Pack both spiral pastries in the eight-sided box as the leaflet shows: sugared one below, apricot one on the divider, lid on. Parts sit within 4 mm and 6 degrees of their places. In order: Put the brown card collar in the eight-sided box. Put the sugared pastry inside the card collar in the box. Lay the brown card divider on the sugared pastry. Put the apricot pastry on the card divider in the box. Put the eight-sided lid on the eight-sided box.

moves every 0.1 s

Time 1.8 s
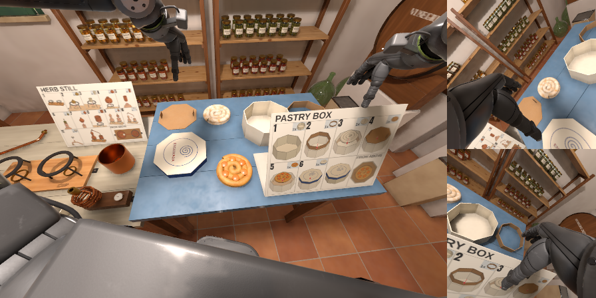C555 R583556332500600500519500598080t513490603i518589604m503590605r489590602l476588586e607503239 L469553356500600500481500402080t513510603i518411604m503410605r489410602l476412586e405502285

R500499499 L500499499
R500497499 L500497499
R499490499e500491501 L500490499e501491501
R499480499e499482501 L499481499e501482501
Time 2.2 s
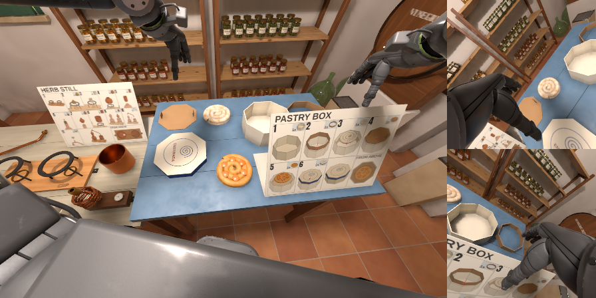C555 R583556332500600500519500598080t513490603i518589604m503590605r489590602l476588586e607504239 L469553356500600500481500402080t513510603i518411604m503410605r489410602l476412586e405502285

R499473498e499475501 L499473498e501475500
R500471498e499474501 L499471498e501474500
R500473498e500475501 L500473498e501475501
R500479499e500476503 L500479499e500477503
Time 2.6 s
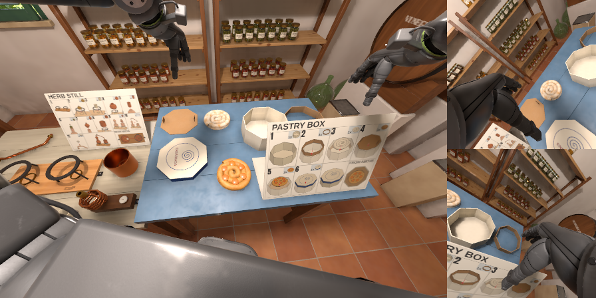C555 R583555332500600500519500598080t513490603i518589604m503590605r489590602l476588586e607504239 L469552356500600500481500402080t513510603i518411604m503410605r489410602l476412586e405502285

hold
hold
hold
hold
hold
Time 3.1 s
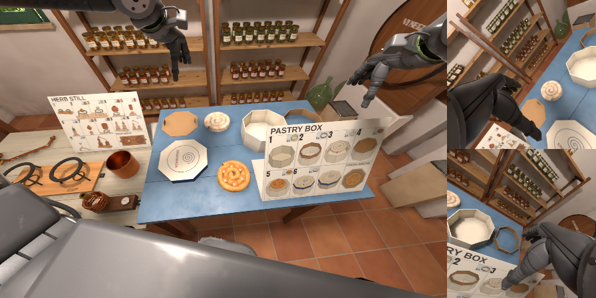C555 R583556332500600500519500598080t513490603i518589604m503590605r489590602l476588586e607503239 L469553356500600500481500402080t513510603i518411604m503410605r489410602l476412586e405502285

hold
B500496502
B499491504
B498486506
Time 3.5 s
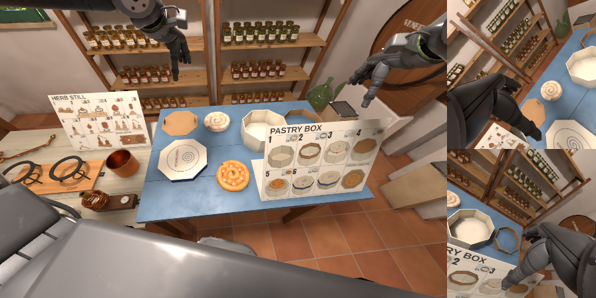C555 R584556332500600500519500598080t513490603i518589604m503590605r489590602l476588586e607503239 L469553356500600500481500402080t513510603i518411604m503410605r489410602l476412586e405502285

B498481509
B498475512
B498470514
B497465515
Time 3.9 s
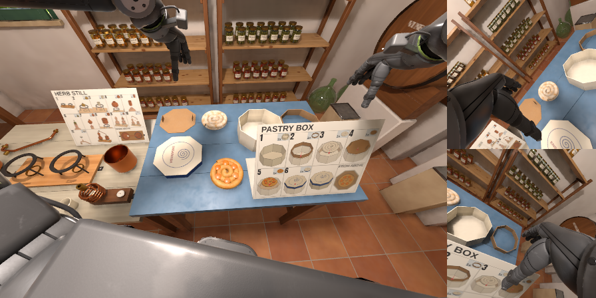C555 R584556332500600500519500598080t513490603i518589604m503590605r489590602l476588586e608503239 L469553356500600500481500402080t513510603i518411604m503410605r489410602l476412586e406502285

B496460517
B496456520
B497452522
B496448524
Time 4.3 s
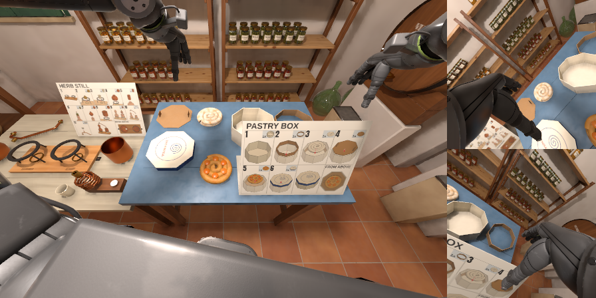C555 R584556332500600500519500598080t513490603i518589604m503590605r489590602l476588586e605503239 L469553356500600500481500402080t513510603i518411604m503410605r489410602l476412586e403502287

B496445525
B496442526
B495439528
B495436529
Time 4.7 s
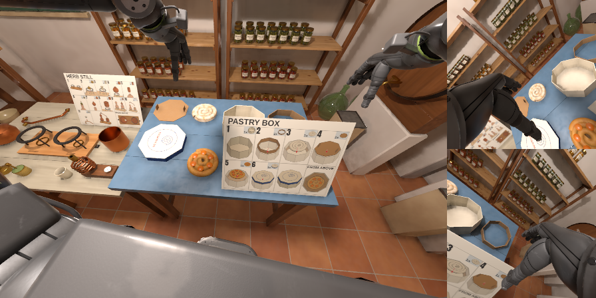C555 R584556332500600500519500598080t513490603i518589604m503590605r489590602l476588586e604503239 L469553356500600500481500402080t513510603i518411604m503410605r489410602l476412586e403502287

B495434530
B495433530
B495432531
B495431531
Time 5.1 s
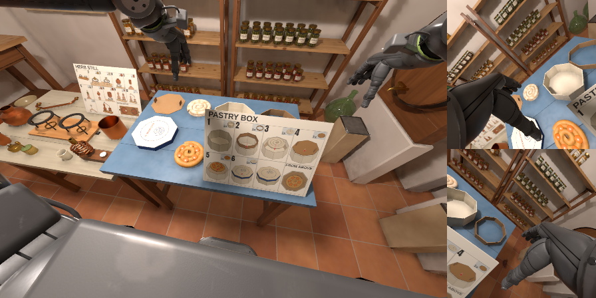C555 R583556332500600500519500598080t513490603i518589604m503590605r489590602l476588586e604503239 L469553356500600500481500402080t513510603i518411604m503410605r489410602l476412586e402502288

B495431532
B495431532
B495431531
B495433530
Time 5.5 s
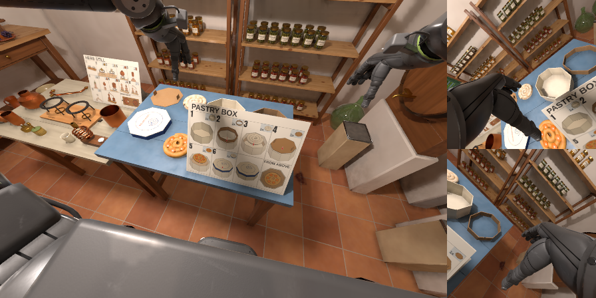C555 R583556332500600500519500598080t513490603i518589604m503590605r489590602l476588586e604503239 L469553356500600500481500402080t513510603i518411604m503410605r489410602l476412586e402502288

B495434530
B496436529
B496438528
B495441527
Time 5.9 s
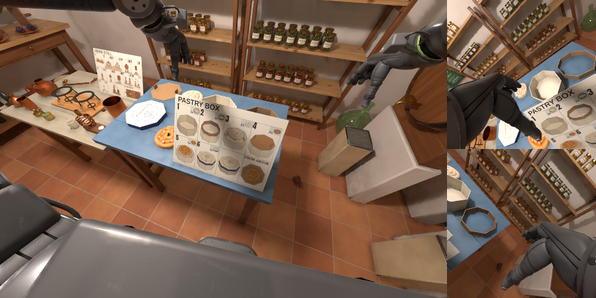C555 R583557332500600500519500598080t513490603i518589604m503590605r489590602l476588586e604503239 L469553356500600500481500402080t513510603i518411604m503410605r489410602l476412586e402502287

B495444526
B496447524
B496451522
B496455520
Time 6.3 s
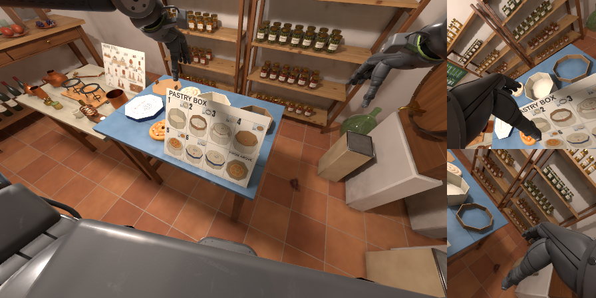C555 R583556332500600500519500598080t513490603i518589604m503590605r489590602l476588586e607503239 L469553356500600500481500402080t513510603i518411604m503410605r489410602l476412586e405502286

B497459518
B497464516
B497469514
B498474512
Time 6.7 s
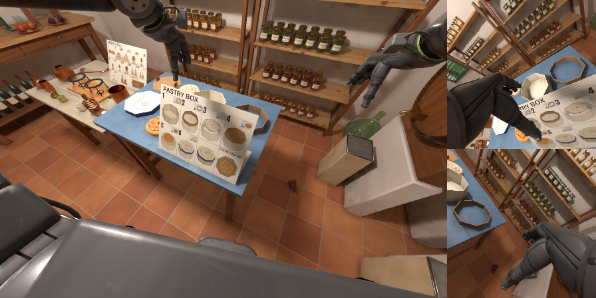C555 R583557332500600500519500598080t513490603i518589604m503590605r489590602l476588586e605503239 L468553356500600500481500402080t513510603i518411604m503410605r489410602l476412586e403502286

B498479510
B499484508
B499490505
B499495502
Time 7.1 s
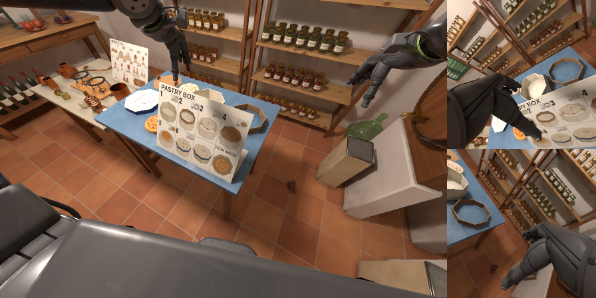C555 R583557332500600500519500598080t513490603i518589604m503590605r489590602l476588586e606503239 L468553356500600500481500402080t513510603i518411604m503410605r489410602l476412586e404502285

B500497504
B500493511
B500487521
B501481531
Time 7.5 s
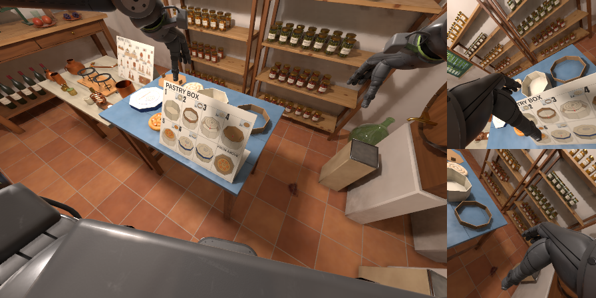C555 R584556332500600500519500598080t513490603i518589604m503590605r489590602l476588586e607503237 L469553356500600500481500402080t513510603i518411604m503410605r489410602l476412586e406502286

B501475540
B501469549
B502464557
B502460563
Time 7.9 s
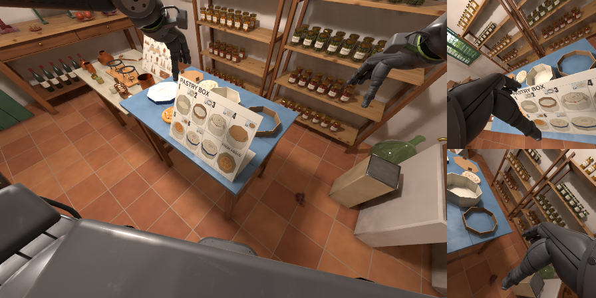C555 R584556332500600500519500598080t513490603i518589604m503590605r489590602l476588586e606503237 L469553356500600500481500402080t513510603i518411604m503410605r489410602l476412586e405502288

B503457569
B503454574
B503452577
B503451578
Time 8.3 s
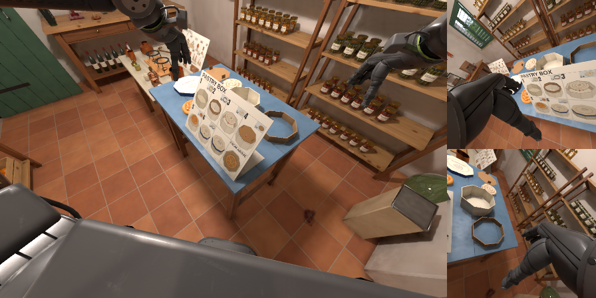C555 R584556332500600500519500598080t513490603i518589604m503590605r489590602l476588586e607503239 L469553356500600500481500402080t513510603i518411604m503410605r489410602l476412586e405502285

B504450579
B504450578
B504452576
B503455573
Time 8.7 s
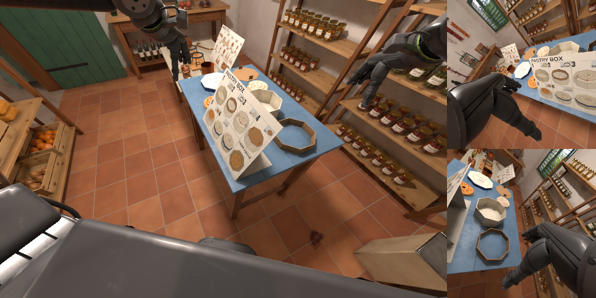C555 R583557332500600500519500598080t513490603i518589604m503590605r489590602l476588586e605503237 L469553356500600500481500402080t513510603i518411604m503410605r489410602l476412586e404502289

B503457569
B502461563
B502465556
B501470548
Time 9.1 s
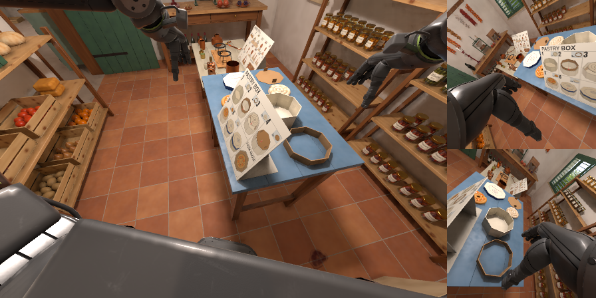C555 R583556332500600500519500598080t513490603i518589604m503590605r489590602l476588586e607503239 L469553356500600500481500402080t513510603i518411604m503410605r489410602l476412586e405502285

B501475539
B501481530
B500487520
B500494510
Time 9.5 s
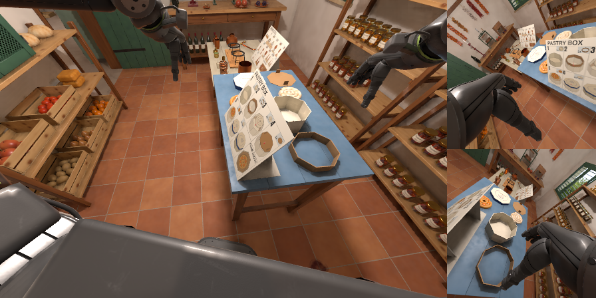C555 R583557332500600500519500598080t513490603i518589604m503590605r489590602l476588586e606503239 L468553356500600500481500402080t513510603i518411604m503410605r489410602l476412586e404502285

hold
hold
hold
hold
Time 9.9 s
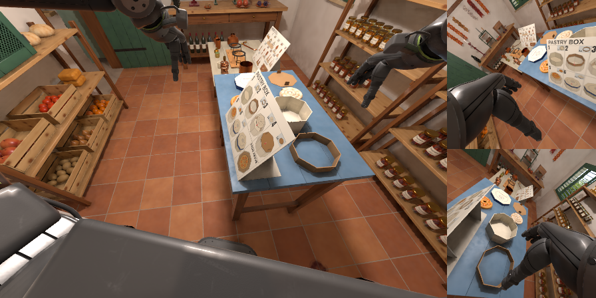C555 R584556332500600500519500598080t513490603i518589604m503590605r489590602l476588586e607503239 L469553356500600500481500402080t513510603i518411604m503410605r489410602l476412586e405502285

hold
hold
B501497501
B502492503
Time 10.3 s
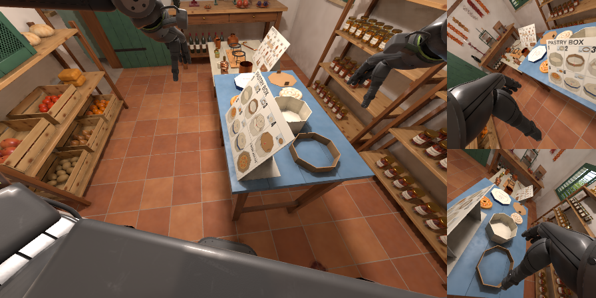C555 R584556332500600500519500598080t513490603i518589604m503590605r489590602l476588586e607503239 L469553356500600500481500402080t513510603i518411604m503410605r489410602l476412586e405502285

B503486504
B504480506
B505474507
B506469509
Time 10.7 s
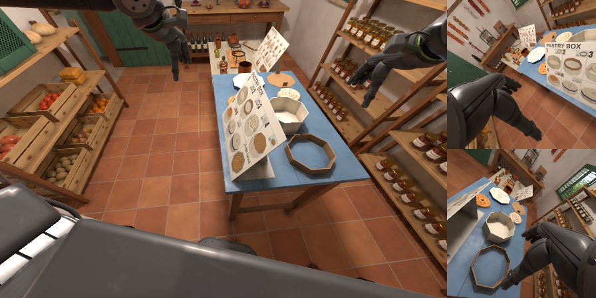C555 R584556332500600500519500598080t513490603i518589604m503590605r489590602l476588586e606503239 L469553356500600500481500402080t513510603i518411604m503410605r489410602l476412586e404502286

B507465510
B508461512
B509456513
B510451515
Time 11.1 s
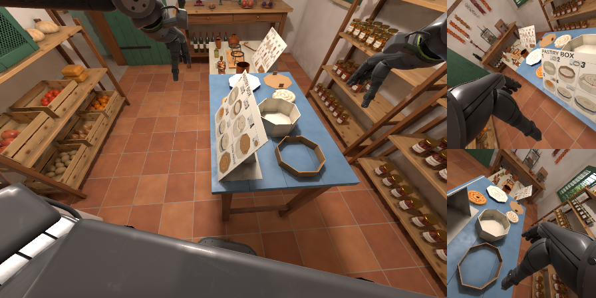C555 R584556332500600500519500598080t513490603i518589604m503590605r489590602l476588586e608503239 L469553356500600500481500402080t513510603i518411604m503410605r489410602l476412586e406502285

B511447516
B512444517
B513441517
B513439518
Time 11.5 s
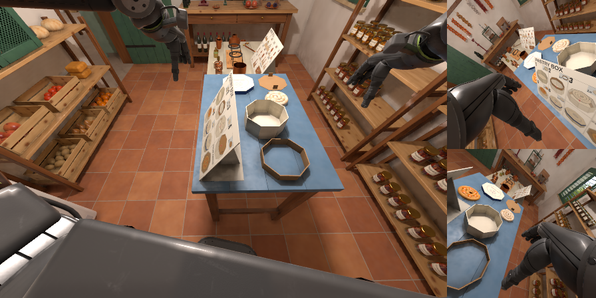C555 R584556332500600500519500598080t513490603i518589604m503590605r489590602l476588586e607503239 L469553356500600500481500402080t513510603i518411604m503410605r489410602l476412586e405502285

B513436519
B514434520
B515433520
B515432520
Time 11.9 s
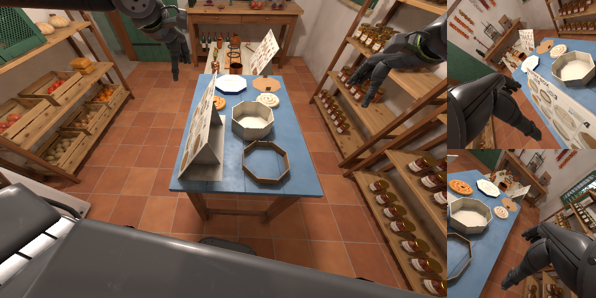C555 R584556332500600500519500598080t513490603i518589604m503590605r489590602l476588586e603503238 L469553356500600500481500402080t513510603i518411604m503410605r489410602l476412586e402502286

B515431520
B515431521
B515432521
B514432520
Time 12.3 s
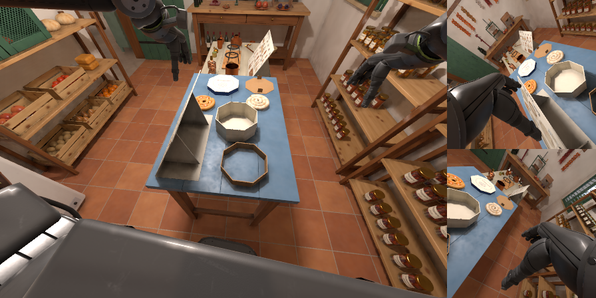C555 R583556332500600500519500598080t513490603i518589604m503590605r489590602l476588586e603503238 L469553356500600500481500402080t513510603i518411604m503410605r489410602l476412586e402502286

B514434519
B514436519
B513438519
B513440518
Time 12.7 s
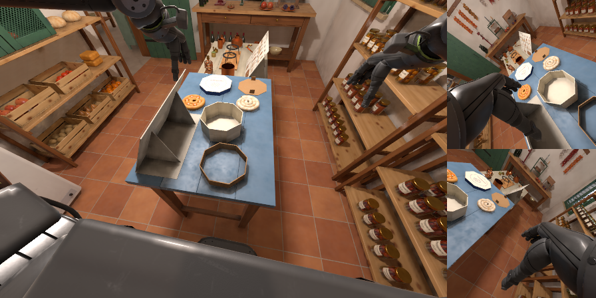C555 R583557332500600500519500598080t513490603i518589604m503590605r489590602l476588586e603503238 L469553356500600500481500402080t513510603i518411604m503410605r489410602l476412586e402502286

B512443517
B511446516
B510450515
B510455514
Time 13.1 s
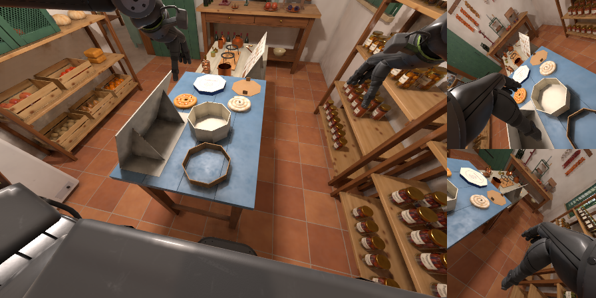C555 R583557332500600500519500598080t513490603i518589604m503590605r489590602l476588586e604503238 L469553356500600500481500402080t513510603i518411604m503410605r489410602l476412586e402502286

B509459512
B507464510
B506469509
B506473508
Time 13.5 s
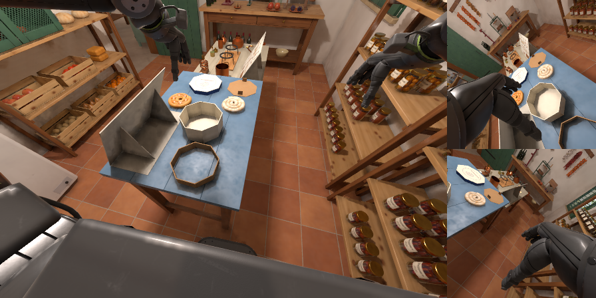C555 R583556332500600500519500598080t513490603i518589604m503590605r489590602l476588586e605503239 L468553356500600500481500402080t513510603i518411604m503410605r489410602l476412586e403502285

B505478507
B503484505
B502490503
hold
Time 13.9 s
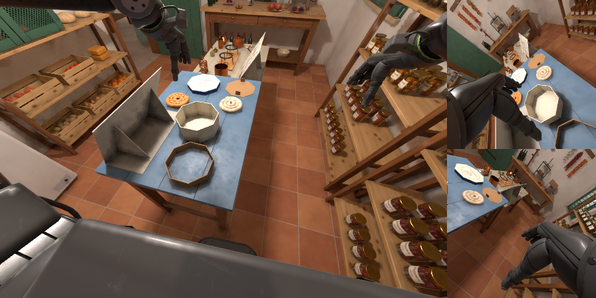C555 R583557332500600500519500598080t513490603i518589604m503590605r489590602l476588586e606503239 L468553356500600500481500402080t513510603i518411604m503410605r489410602l476412586e404502285

B500498503
B500495510
B500491519
B500486528
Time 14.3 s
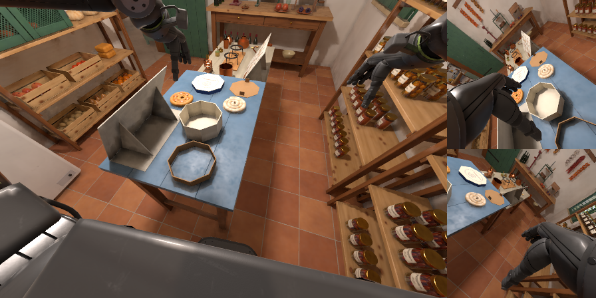C555 R584556332500600500519500598080t513490603i518589604m503590605r489590602l476588586e607503238 L469553356500600500481500402080t513510603i518411604m503410605r489410602l476412586e406502286

B500482535
B501478543
B501475550
B501471557
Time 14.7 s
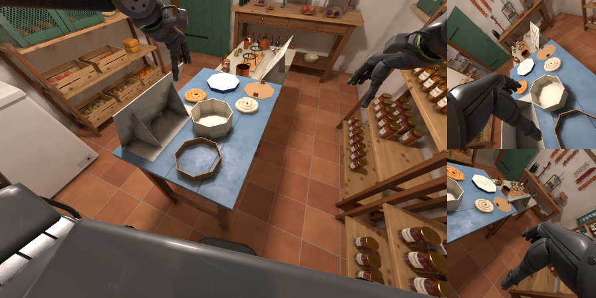C555 R583556332500600500519500598080t513490603i518589604m503590605r489590602l476588586e606503237 L469553356500600500481500402080t513510603i518411604m503410605r489410602l476412586e405502288

B502468563
B503466568
B503464572
B502462576
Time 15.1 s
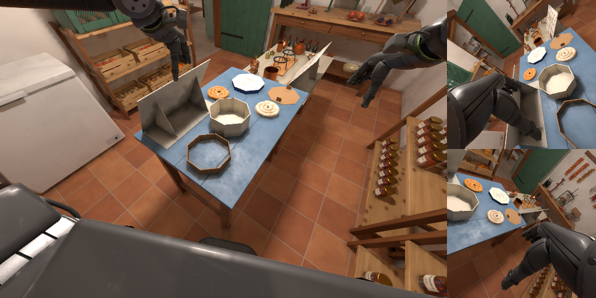C555 R583556332500600500519500598080t513490603i518589604m503590605r489590602l476588586e606503236 L469553356500600500481500402080t513510603i518411604m503410605r489410602l476412586e405502288

B502461579
B503460580
B503459581
B503459581
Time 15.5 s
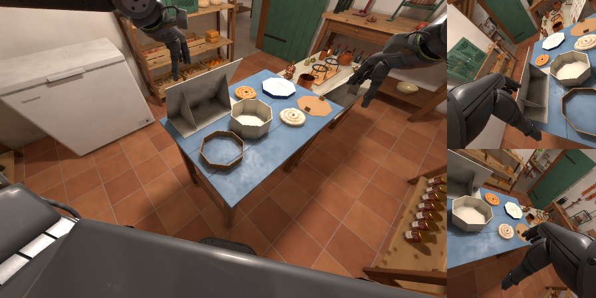C555 R584556332500600500519500598080t513490603i518589604m503590605r489590602l476588586e606503236 L469553356500600500481500402080t513510603i518411604m503410605r489410602l476412586e405502289

B503460580
B503461578
B503462575
B503464571
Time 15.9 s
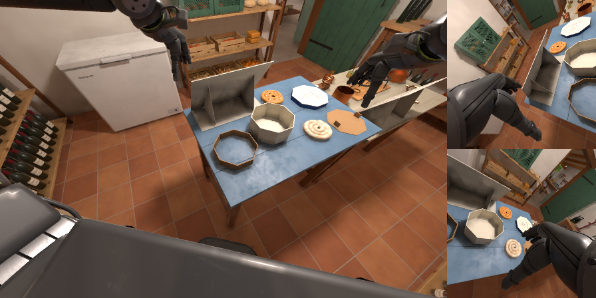C555 R583556332500600500519500598080t513490603i518589604m503590605r489590602l476588586e605503237 L469553356500600500481500402080t513510603i518411604m503410605r489410602l476412586e405502288

B502466567
B502469562
B501472555
B501476548
